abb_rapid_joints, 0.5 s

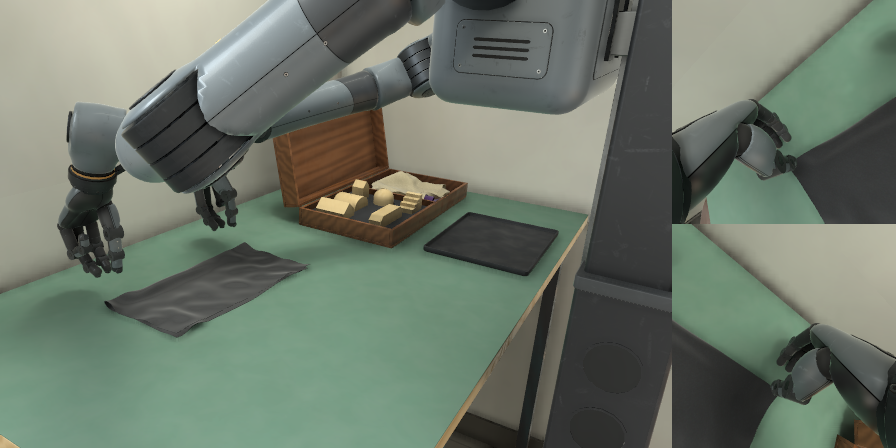R joints 48 26 -67 77 39 -69 63, 590 -39 842, -34 0 -94, 94 -2 -34, 23, tips 17 27 124, 25 66 124, 6 66 124, -13 40 66. L joints 33 40 -48 82 41 -67 39, 597 217 841, -35 1 -94, -94 3 35, 22, tips 17 -28 124, 25 -67 124, 6 -67 124, -13 -41 66. Torso joints 759. Base. Camera -128 745 1224, 48 -81 -34, -85 -52 4
T_ROB_R: MoveAbsJ [47.6,25.5,-67.0,76.5,39.1,-69.5,63.0], vmax, fine, tool0;
T_ROB_R: g_MoveTo 22.7;
T_ROB_R: Set_thumb [17.0,27.0,123.5];
T_ROB_R: Set_index [25.3,66.2,124.2];
T_ROB_R: Set_middle [5.6,66.3,124.3];
T_ROB_R: Set_ring [-13.1,40.5,66.3];
T_ROB_L: MoveAbsJ [33.2,39.5,-47.6,81.8,41.4,-67.2,38.6], vmax, fine, tool0;
T_ROB_L: g_MoveTo 22.3;
T_ROB_L: Set_thumb [17.1,-27.7,123.6];
T_ROB_L: Set_index [25.3,-66.5,124.4];
T_ROB_L: Set_middle [5.6,-66.6,124.4];
T_ROB_L: Set_ring [-13.1,-40.5,66.3];
Set_torso [759.0];
Set_base [0.0,0.0,0.0];

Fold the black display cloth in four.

T_ROB_R: MoveAbsJ [45.2,32.3,-67.3,87.0,38.4,-66.4,55.5], vmax, fine, tool0;
T_ROB_R: g_MoveTo 59.5;
T_ROB_R: Set_thumb [17.0,9.0,123.6];
T_ROB_R: Set_index [26.7,84.9,124.3];
T_ROB_R: Set_middle [5.6,85.0,124.3];
T_ROB_R: Set_ring [-13.4,41.3,65.9];
T_ROB_L: MoveAbsJ [32.3,42.9,-48.6,87.3,44.4,-62.8,28.8], vmax, fine, tool0;
T_ROB_L: g_MoveTo 59.6;
T_ROB_L: Set_thumb [17.1,-8.7,123.7];
T_ROB_L: Set_index [26.7,-85.3,124.4];
T_ROB_L: Set_middle [5.6,-84.7,124.4];
T_ROB_L: Set_ring [-13.5,-40.4,65.6];
Set_torso [760.5];
